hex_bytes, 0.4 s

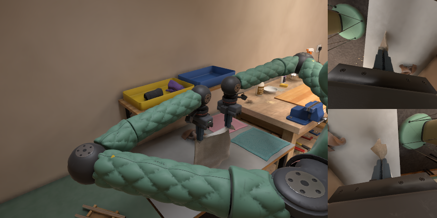R 286 558 937, 0 100 -1, 58 0 -81, 4. L 129 551 826, 0 100 1, -58 -1 82, 3. Camera 856, -3 43 90, 100 6 0

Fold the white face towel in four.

7F88A6AA0800800800FFF7FB7659A4800800800FFF
